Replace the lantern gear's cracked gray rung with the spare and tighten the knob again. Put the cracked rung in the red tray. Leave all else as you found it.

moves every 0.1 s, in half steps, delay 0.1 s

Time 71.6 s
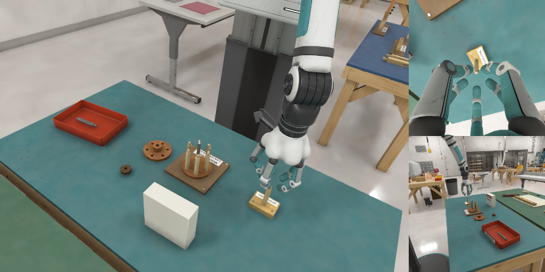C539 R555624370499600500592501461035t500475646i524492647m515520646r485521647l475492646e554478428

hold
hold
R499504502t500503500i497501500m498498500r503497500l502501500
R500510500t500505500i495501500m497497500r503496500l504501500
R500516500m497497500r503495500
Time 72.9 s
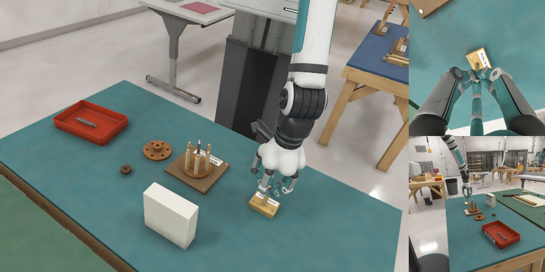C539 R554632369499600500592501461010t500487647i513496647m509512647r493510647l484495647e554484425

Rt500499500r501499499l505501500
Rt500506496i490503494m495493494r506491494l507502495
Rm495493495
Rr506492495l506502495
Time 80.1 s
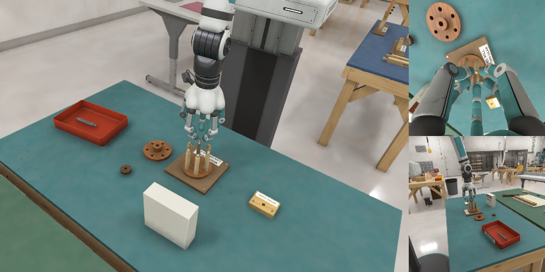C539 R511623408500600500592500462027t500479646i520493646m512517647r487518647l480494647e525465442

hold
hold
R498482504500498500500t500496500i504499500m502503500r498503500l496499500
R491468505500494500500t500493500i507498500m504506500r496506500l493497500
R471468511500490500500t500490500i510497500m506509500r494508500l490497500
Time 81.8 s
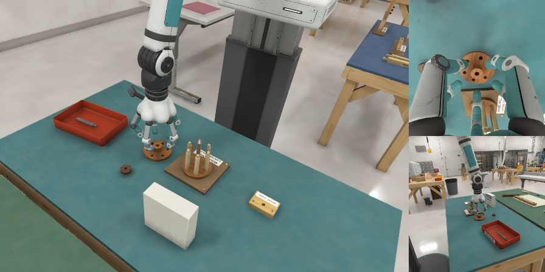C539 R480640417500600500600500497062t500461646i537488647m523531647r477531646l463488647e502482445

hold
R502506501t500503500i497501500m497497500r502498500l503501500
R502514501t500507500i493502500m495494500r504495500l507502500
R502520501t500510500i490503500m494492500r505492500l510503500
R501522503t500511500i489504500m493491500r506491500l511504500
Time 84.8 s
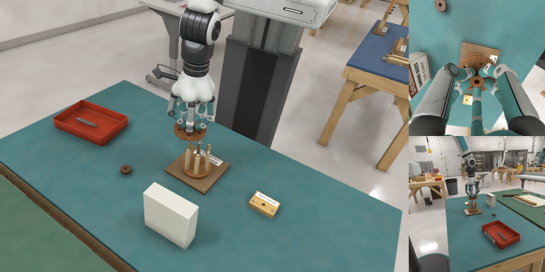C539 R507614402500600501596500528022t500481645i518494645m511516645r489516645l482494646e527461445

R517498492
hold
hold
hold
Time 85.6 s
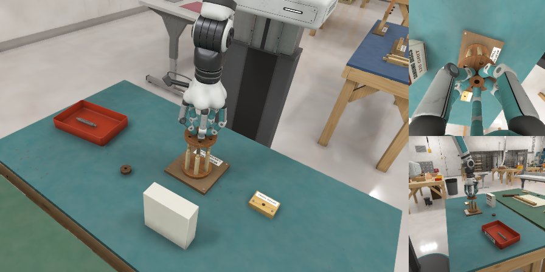C539 R510616400500600500595500530022t500481645i518494645m511516645r489516645l482494646e528462443

R499528502
R499524502
R500522504
R500520504i478507486m485481486r514479484l524509484
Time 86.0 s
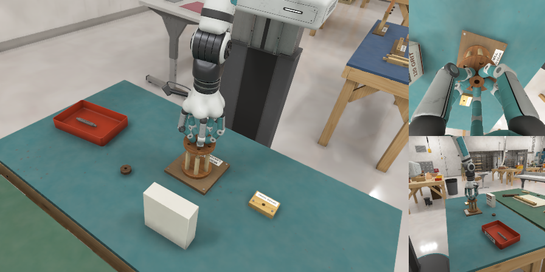C539 R510623400500600500595500531022t500481645i518494645m511516645r489516645l482494646e526468439

R499520502
R499516502
R501508503
hold
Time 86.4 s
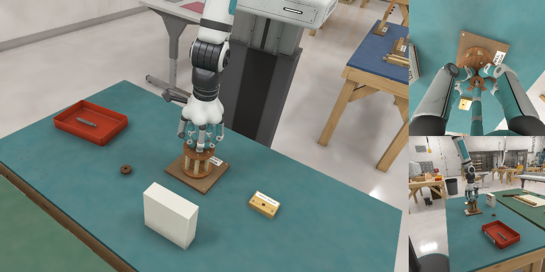C539 R510626400500600500595500531022t500481645i518494645m511516645r489516645l482494646e526470438

hold
Rt500509496i488503494m492490494r507489493l513504493
R500502504t500499500i499500500m500499500r500499500l501500500
Ri501500500m500501500r500501500l499500500
R499502502m500501500
Rt500500499i501500499m500501499r500500499l500500499
Rt500499500m500501500r499501500l499500500
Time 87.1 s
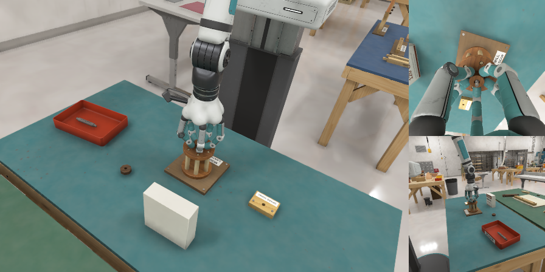C539 R510626400500600500595500531026t500479646i520494646m512517646r488517646l480494646e526470438

Rt500495500i504498500m503504500r497504500l495498500
R500496504t500489500i510497500m506508500r493508500l490497500
R500482504t500487501i513496501m510512500r492510501l484495500
R497468501t500487501i513496501m509511501r492510501l486495501
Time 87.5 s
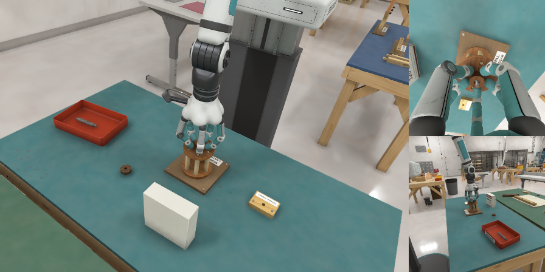C539 R510626400500600500595500531039t500472646i526492645m516522646r484522645l474492646e526469438

R489464500500498500500t500490501i511496501m507509501r493509501l489496501
R476468500500496500500
R443476496500494500500l497499500
R412484491500492500500
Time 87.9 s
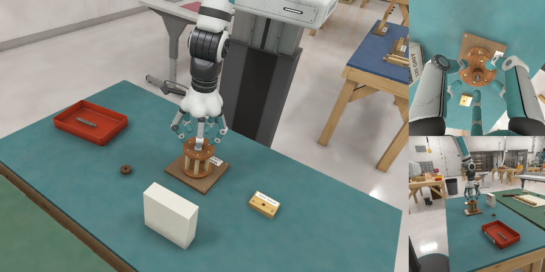C539 R506619399500600500595500533064t500460647i538488646m524532647r476532647l462487647e524466442

R396492488500490500500t500499500
R391498488500490500500
R390506490500490500500
R393516489500490500500
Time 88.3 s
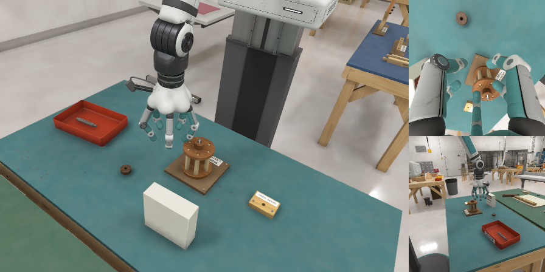C539 R484618397500600500592500539066t500459647i539487646m524533647r476533647l461487646e512472444

R404538489499488502500
R416560491499488502500
R441582495499488502500
R463590499499488502500
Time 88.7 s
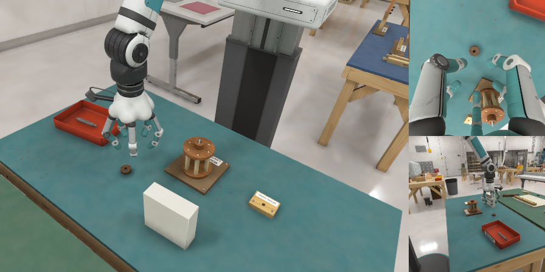C539 R464629394500600500588500547066t500459647i539487646m524533647r476533647l461487646e502487442

R483574499499492502500
R496546500499496502500
R499520502
R501506503
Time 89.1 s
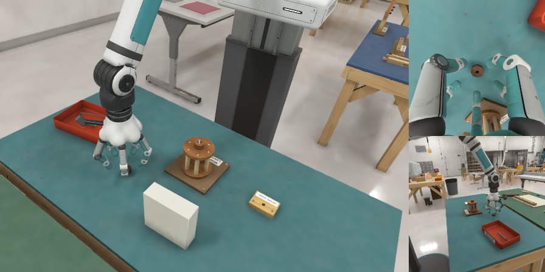C539 R460643394500600501585500552066t500459647i539487646m524533647r476533647l461487646e499498440

hold
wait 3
R502498501
hold
hold
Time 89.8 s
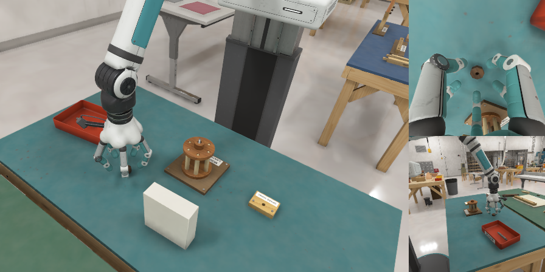C539 R460643394499600500586500552066t500459647i539487646m524533647r476533647l461487646e499498440

hold
R501506503t500504500i497501500m498497500r503497500l503501500
R501514503t500507500i494502500m496494500r505494500l506502500
R501520503t500510500i491503500m494492500r506492500l509503500
R502522501t500511500i489504500m493491500r507491500l511504500
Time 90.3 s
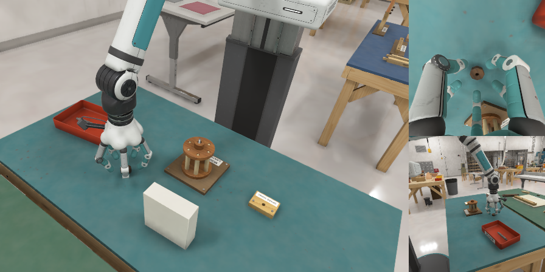C539 R461645394499600500586500552060t500462647i537488646m523531647r478531647l463488646e499499440

R502520501t500511500i489504500m493491500r507491500l511504500
R501516503t500508500i489504500m493491500r506491500l511504500
R499508502t500506500i495501500m497495500r503495500l505502500
R499502502t500504500i495501500m497496500r502496500l505502500
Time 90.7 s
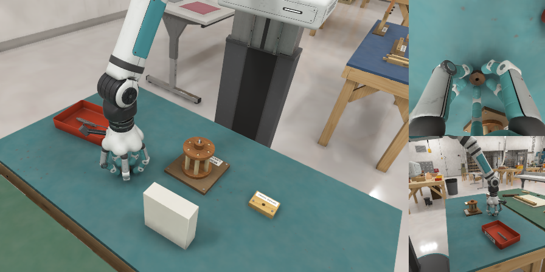C539 R461649394500600501586500552034t500475647i525492647m515521647r485520647l475492647e499503439

Rt500507497i492502496m495493496r506492496l508502496
Rt500511494i485505492m491487492r510486491l515504492
Rm492489493r509488492l512504493
Rt500508496i489504494m493491494r508490493l509503495
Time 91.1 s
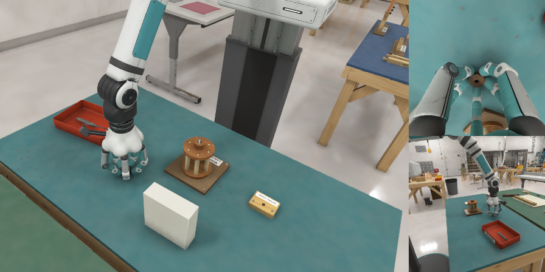C539 R461650394499600500586500552026t500479646i520493646m512516646r487517646l481494645e498504439

hold
Ri491504495m494492495l508502496
R499494502i490504495l509502496
R499482502498498499500m494491494l509502495
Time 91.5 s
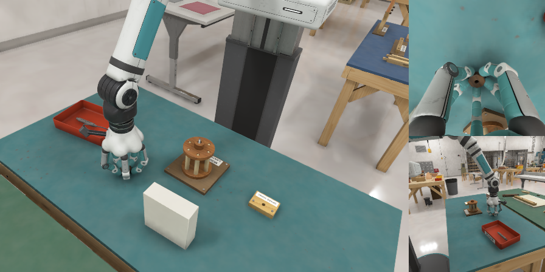C539 R461650394499600500586500552026t500479646i520493646m512516646r487517646l480494645e498503439

R502466501498496499500
R506438501500492500500
R514414504500486500500m493491495
R524402504500480500500t500510495i488505493m492490493r509488492l511503494
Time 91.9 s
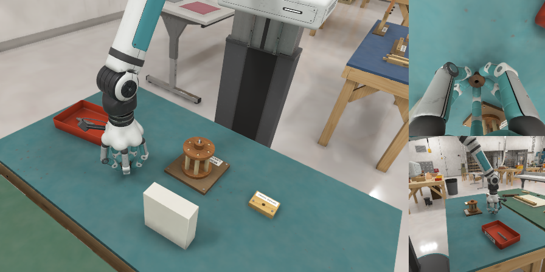C539 R461643394500600500584500555026t500479646i520493646m512516645r487517646l480494645e499497440

R541406507501478498500i487506493m492489493r510487492l512503494
R559416509503478499500t500512494i485506492m490487492r511485491l514504493
R572428511502478501500t500513493i483507490m489485490r512484489l516505491
R585444512500478500500
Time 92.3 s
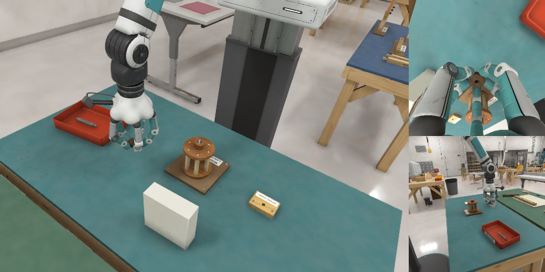C539 R472621395499600500573500568025t500479646i520493646m512516645r487517646l481494645e509474444

R595460514501480498500t500511494i486506492m492488492r511487491l513503493
R601476515501480498500t500509496i489505495m493491495r509489493l510502496
R601488515501482498500i489505494l510502495
R598496516501484498500t500510495i488505493m493490493r510488492l511503494
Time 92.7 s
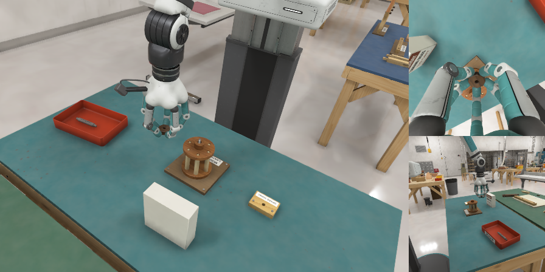C539 R490614397499600500563500578025t500479646i520493646m512516646r487517646l481494645e518466445

R590504514500484500500t500509495i489505494m493491494r509489493l510503495
R565512512500488500500m494491495l509502496
R536514508499492497500t500508496i490505495r508490494
R514510504499496497500t500509496i489505494m493491494r509489493l510502495
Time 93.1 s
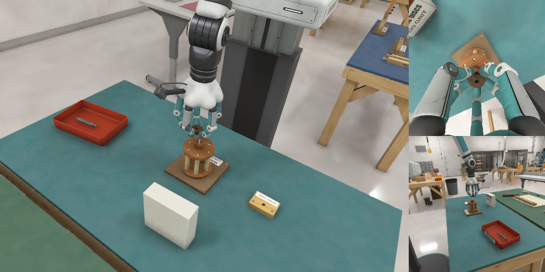C539 R508615400499600500554500584025t500479646i520493646m512516646r487517646l480494645e527462444

Rm493490494
R501498503
hold
R499498502
R499504502m494491495l509502496
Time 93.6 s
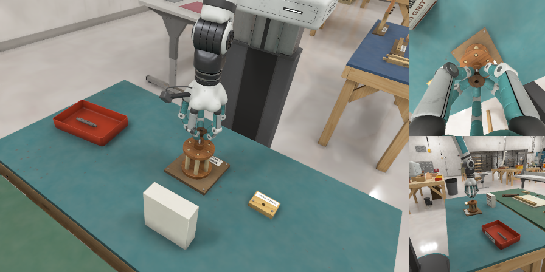C539 R510616400500600500552500585026t500479646i520493646m512516646r487517646l480494645e528463443

R498510504
R498516504
R499516502t500508496i490505495r508490493
R499516502
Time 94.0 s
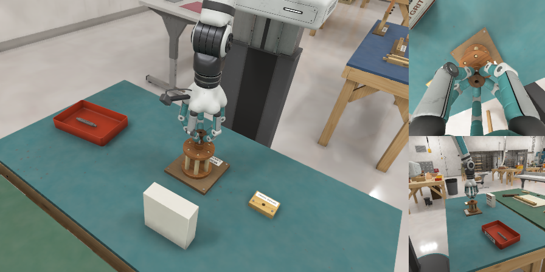C539 R510619400500600500552500585026t500479646i520493646m512516646r487517646l480494645e527464442

R499512502500504500500
R499508502500528500500
R501502503500556500500t500509495i489506494r509489493
R501502503500582500500t500511495i487506493m492489493r510487492l512503494
